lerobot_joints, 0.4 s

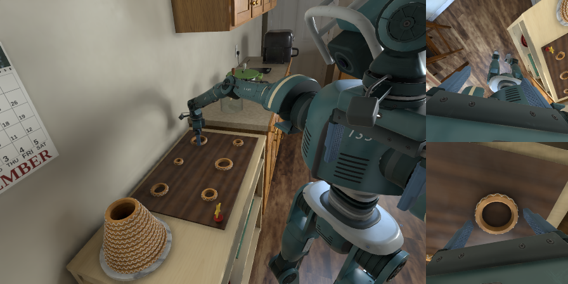R joints 60 86 -118 34 -38 59 -44, 177 -787 32, 0 -1 -100, -38 -93 1, 110. L joints 152 45 -99 120 -35 100 -104, 244 154 470, 0 0 -100, 0 -100 0, 110. Torso joints 493. Base. Camera 552 310 715, -33 -78 -53, -90 43 -7
{"right_j1.pos": 59.5, "right_j2.pos": 85.6, "right_j3.pos": -117.7, "right_j4.pos": 34.0, "right_j5.pos": -38.2, "right_j6.pos": 59.3, "right_j7.pos": -43.9, "right_grip.pos": 100, "left_j1.pos": 152.2, "left_j2.pos": 45.3, "left_j3.pos": -99.0, "left_j4.pos": 119.6, "left_j5.pos": -34.6, "left_j6.pos": 99.6, "left_j7.pos": -104.2, "left_grip.pos": 100, "t1.pos": 492.6, "forward.pos": 0.0, "left.pos": 0.0, "turn_left.pos": 0.0}

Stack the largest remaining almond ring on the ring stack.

{"right_j1.pos": 56.5, "right_j2.pos": 83.8, "right_j3.pos": -118.3, "right_j4.pos": 31.9, "right_j5.pos": -34.1, "right_j6.pos": 58.7, "right_j7.pos": -45.5, "right_grip.pos": 100, "left_j1.pos": 152.2, "left_j2.pos": 45.3, "left_j3.pos": -99.0, "left_j4.pos": 119.6, "left_j5.pos": -34.6, "left_j6.pos": 99.6, "left_j7.pos": -104.2, "left_grip.pos": 100, "t1.pos": 492.7, "forward.pos": 0.0, "left.pos": 0.0, "turn_left.pos": 0.0}
